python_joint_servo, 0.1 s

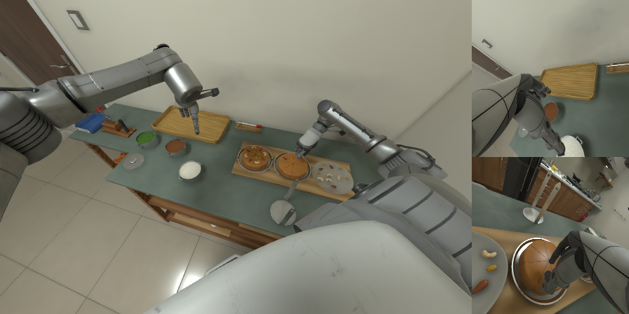R joints 2 64 0 88 101 -97 -96, 416 -568 882, 0 0 -100, -13 99 0, 8, tips 17 34 122, 18 68 124, 7 47 80, -11 43 71. L joints 90 20 -71 76 -125 81 -104, 662 -122 1090, 0 0 -100, -100 0 0, 104, tips 9 10 133, 25 -112 135, 7 -113 135, -11 -113 131. Torso joints 811. Base. Camera 123 -39 1503, 56 -29 -78, -46 -89 0
right.servo_j([0.041, 1.114, 0.009, 1.534, 1.757, -1.687, -1.679])
right.gripper.move(0.008)
right.move_thumb(0.017, 0.034, 0.122)
right.move_index(0.018, 0.068, 0.124)
right.move_middle(0.007, 0.047, 0.080)
right.move_ring(-0.011, 0.043, 0.071)
left.servo_j([1.567, 0.352, -1.244, 1.331, -2.190, 1.420, -1.822])
left.gripper.move(0.104)
left.move_thumb(0.009, 0.010, 0.133)
left.move_index(0.025, -0.112, 0.135)
left.move_middle(0.007, -0.113, 0.135)
left.move_ring(-0.011, -0.113, 0.131)
torso.move(0.811)
base.move(0.000, 0.000, 0.000)

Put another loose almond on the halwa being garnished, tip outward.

right.servo_j([-0.055, 1.147, 0.098, 1.465, 1.789, -1.661, -1.707])
right.move_thumb(0.016, 0.034, 0.122)
right.move_index(0.018, 0.068, 0.123)
right.move_middle(0.007, 0.047, 0.079)
left.servo_j([1.567, 0.352, -1.244, 1.330, -2.190, 1.419, -1.823])
